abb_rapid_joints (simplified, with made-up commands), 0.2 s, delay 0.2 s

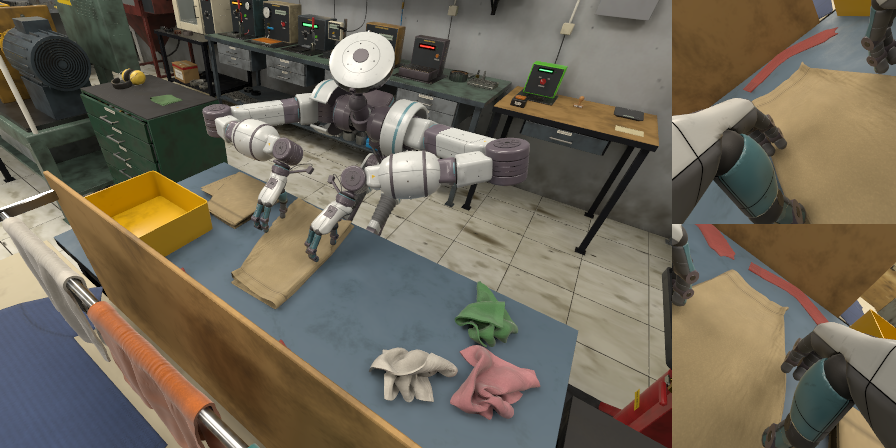R joints 123 37 -86 125 50 -89 84, 673 -3 52, 2 1 -100, 100 7 2, 80, tips 21 8 153, 30 108 154, 5 108 154. L joints -24 118 55 131 57 -60 75, 667 222 47, 1 0 -100, -100 7 -1, 80, tips 21 -8 153, 30 -108 155, 6 -108 155. Torso joints 267. Base. Camera 1371 751 825, -65 -45 -61, -60 80 5
T_ROB_R: MoveAbsJ [122.9,37.2,-86.2,125.5,50.1,-88.7,83.9], v10, fine, tool0;
T_ROB_R: g_MoveTo 79.5;
T_ROB_R: Set_thumb [21.2,7.9,153.2];
T_ROB_R: Set_index [30.3,107.8,154.4];
T_ROB_R: Set_middle [5.3,107.9,154.3];
T_ROB_L: MoveAbsJ [-24.2,118.0,55.5,130.7,56.8,-60.3,75.2], v10, fine, tool0;
T_ROB_L: g_MoveTo 79.9;
T_ROB_L: Set_thumb [21.2,-7.7,153.4];
T_ROB_L: Set_index [29.7,-107.8,154.5];
T_ROB_L: Set_middle [5.6,-108.2,154.5];
Set_torso [266.9];
Set_base [0.0,0.0,0.0];

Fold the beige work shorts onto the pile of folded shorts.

T_ROB_R: MoveAbsJ [121.2,37.3,-87.6,125.4,47.6,-87.5,84.5], v60, fine, tool0;
T_ROB_R: g_MoveTo 80.0;
T_ROB_R: Set_thumb [21.3,7.8,153.2];
T_ROB_R: Set_index [30.3,108.1,154.3];
T_ROB_R: Set_middle [5.3,108.3,154.3];
T_ROB_L: MoveAbsJ [-26.1,118.3,54.4,130.7,53.5,-59.3,77.1], v50, fine, tool0;
T_ROB_L: g_MoveTo 80.3;
T_ROB_L: Set_thumb [21.2,-7.5,153.4];
T_ROB_L: Set_index [29.7,-108.6,154.5];
T_ROB_L: Set_middle [5.6,-108.4,154.6];
